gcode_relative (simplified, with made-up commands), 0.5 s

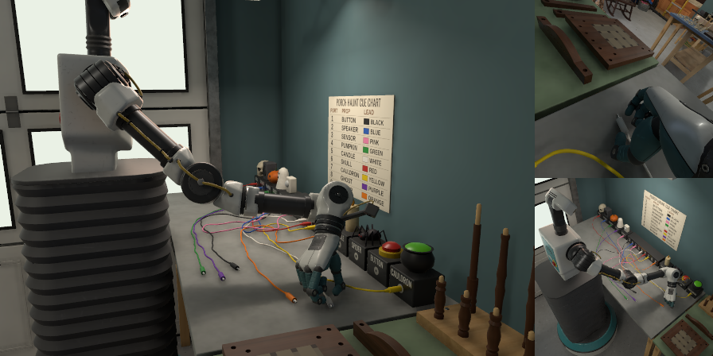R 452 -539 8, 12 -21 -97, -87 -49 0, 19, tips 17 24 106, 17 70 107, 7 44 74, -10 40 66, -22 39 60. Base. Camera 109 -1243 419, 28 94 -19, 96 -29 -2

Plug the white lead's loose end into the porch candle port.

G91 G1 X-0.2 Y-0.1 Z-13.0 A0.0 B0.0 C0.0 S19.1
